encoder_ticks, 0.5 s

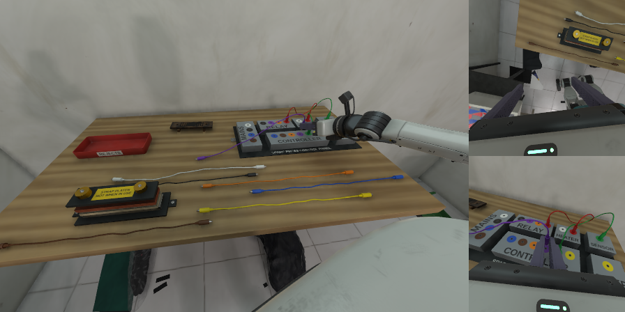R joints 105 103 -116 109 -135 27 46, 520 -570 86, 85 -17 -50, -20 -98 -1, 12. L joints -19 136 36 92 134 -96 27, 411 326 286, 0 0 -100, 0 -100 0, 128. Torso joints 323. Base. Head -29 42. Camera 144 -40 440, 66 -36 -66, -48 -88 0
3243,3215,730,3290,510,2355,2569,12,1835,3594,2460,3100,3567,958,2357,128,323,0,0,2048,1723,2521

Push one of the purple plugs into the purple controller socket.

3245,3206,710,3283,475,2346,2605,0,1835,3594,2460,3100,3567,958,2357,128,323,0,0,2048,1723,2521
